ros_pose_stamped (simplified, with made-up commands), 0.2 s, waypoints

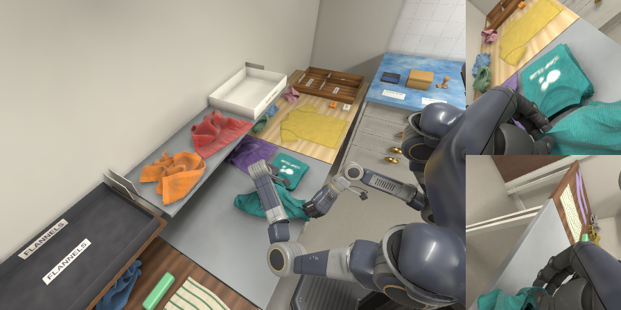R 310 -70 103, 50 2 -87, -4 100 0, 0, tips 15 47 121, 22 59 125, 4 59 124, -13 55 122, -27 56 109. L 509 -97 131, 5 0 -100, -4 100 0, 0, tips 16 -45 122, 21 -59 125, 4 -56 124, -13 -54 122, -28 -56 109. Base. Camera 250 497 978, 43 -56 -71, -84 -54 -8
right_pose: {position: {x: 0.3095, y: -0.0700, z: 0.1030}, orientation: {x: -0.017, y: 0.966, z: 0.004, w: 0.257}}
right_gripper: {position: 0.0000}
right_thumb: {thumb_x: 0.0153, thumb_y: 0.0467, thumb_z: 0.1211}
right_index: {index_x: 0.0220, index_y: 0.0588, index_z: 0.1250}
right_middle: {middle_x: 0.0037, middle_y: 0.0586, middle_z: 0.1237}
right_ring: {ring_x: -0.0127, ring_y: 0.0546, ring_z: 0.1220}
right_little: {little_x: -0.0275, little_y: 0.0562, little_z: 0.1091}
left_pose: {position: {x: 0.5089, y: -0.0973, z: 0.1307}, orientation: {x: -0.022, y: 0.999, z: 0.000, w: 0.027}}
left_gripper: {position: 0.0000}
left_thumb: {thumb_x: 0.0163, thumb_y: -0.0452, thumb_z: 0.1217}
left_index: {index_x: 0.0209, index_y: -0.0591, index_z: 0.1253}
left_middle: {middle_x: 0.0042, middle_y: -0.0563, middle_z: 0.1238}
left_ring: {ring_x: -0.0127, ring_y: -0.0535, ring_z: 0.1215}
left_little: {little_x: -0.0280, little_y: -0.0558, little_z: 0.1095}
base: {forward: 0.0000, left: 0.0000, turn_left: 0.000}

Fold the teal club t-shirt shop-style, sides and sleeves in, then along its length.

right_pose: {position: {x: 0.3096, y: -0.0700, z: 0.1030}, orientation: {x: -0.018, y: 0.966, z: 0.004, w: 0.257}}
right_gripper: {position: 0.0003}
right_thumb: {thumb_x: 0.0167, thumb_y: 0.0561, thumb_z: 0.1172}
right_index: {index_x: 0.0202, index_y: 0.0492, index_z: 0.1218}
right_middle: {middle_x: 0.0039, middle_y: 0.0565, middle_z: 0.1228}
right_ring: {ring_x: -0.0127, ring_y: 0.0553, ring_z: 0.1221}
right_little: {little_x: -0.0274, little_y: 0.0566, little_z: 0.1091}
left_pose: {position: {x: 0.5089, y: -0.0959, z: 0.1030}, orientation: {x: -0.022, y: 0.999, z: 0.000, w: 0.028}}
left_gripper: {position: 0.0006}
left_thumb: {thumb_x: 0.0172, thumb_y: -0.0533, thumb_z: 0.1185}
left_index: {index_x: 0.0203, index_y: -0.0501, index_z: 0.1222}
left_middle: {middle_x: 0.0043, middle_y: -0.0549, middle_z: 0.1233}
left_ring: {ring_x: -0.0127, ring_y: -0.0534, ring_z: 0.1215}
left_little: {little_x: -0.0279, little_y: -0.0558, little_z: 0.1095}
base: {forward: 0.0000, left: -0.0001, turn_left: 0.000}
